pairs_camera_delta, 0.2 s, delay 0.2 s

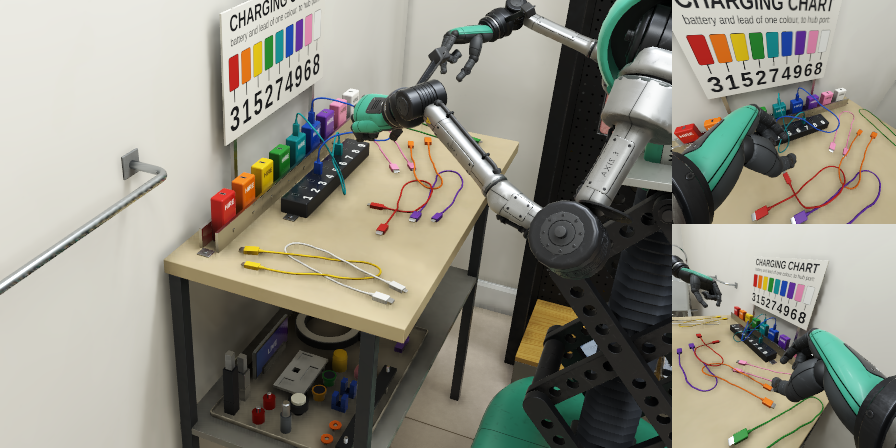R 259 -338 1776, -33 94 -8, -89 -34 -31, 14, tips 15 27 124, 15 67 126, 6 44 74, -10 40 66, -22 39 60. L 87 -170 1465, 18 39 90, 86 38 -34, 13, tips 15 -27 124, 15 -67 125, 7 -43 74, -10 -40 66, -21 -39 59. Base. Camera 744, 4 -87 -50

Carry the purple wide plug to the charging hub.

R: position x=+2 y=-1 z=+3 rotation rx=-0.2 ry=+0.0 rz=+0.1 thumb thumb_x=+0 thumb_y=+0 thumb_z=+0 index index_x=+0 index_y=+0 index_z=-1 middle middle_x=+0 middle_y=+0 middle_z=+1 ring ring_x=+0 ring_y=+0 ring_z=-1 little little_x=+0 little_y=+0 little_z=+0 | L: position x=+2 y=-2 z=+2 rotation rx=-0.2 ry=+0.0 rz=+0.1 grip=+1 thumb thumb_x=-1 thumb_y=+0 thumb_z=+0 index index_x=+0 index_y=+0 index_z=+0 middle middle_x=+0 middle_y=-1 middle_z=-1 ring ring_x=+0 ring_y=+0 ring_z=+0 little little_x=+1 little_y=+0 little_z=-1 | base forward=+0 left=-1 turn_left=+0.0
